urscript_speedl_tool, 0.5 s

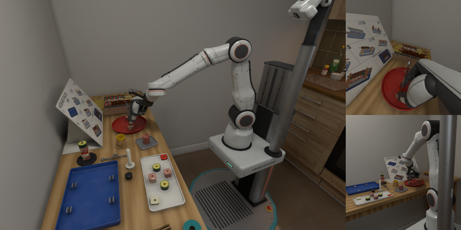R -244 558 944, -41 90 -15, -34 0 94, 4, tips 21 48 176, 22 85 178, 9 61 105, -14 57 94, -30 55 85. Base. Camera 1481, 0 48 87, 100 0 0

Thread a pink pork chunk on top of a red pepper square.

speedl(in_tool([-0.035, -0.021, -0.104, 0.00, 0.02, 0.00]), a=5)
rq_move(217)
set_thumb([0.001, -0.024, 0.000])
set_index([-0.001, 0.023, 0.000])
set_middle([0.000, 0.000, 0.000])
set_ring([0.000, 0.000, 0.000])
set_little([0.000, 0.000, 0.000])
set_base([0.000, 0.000, 0.000])
